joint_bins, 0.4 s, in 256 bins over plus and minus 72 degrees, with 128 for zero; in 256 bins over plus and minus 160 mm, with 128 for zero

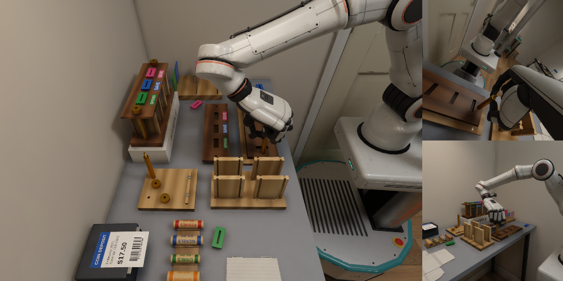R joints -15 30 79 -42 141 144, 502 146 100, -7 0 -100, -100 7 7, 0, tips 19 51 154, 28 78 156, 9 64 89, -15 61 80, -31 59 72. Torso joints 377. Base. Camera 610 645 620, 9 -67 -73, -100 -9 -3

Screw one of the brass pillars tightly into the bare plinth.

128 128 128 128 128 128 0 120 111 136 126 141 135 128 128 128 128 128 128 128 128 128 128 128 128 128
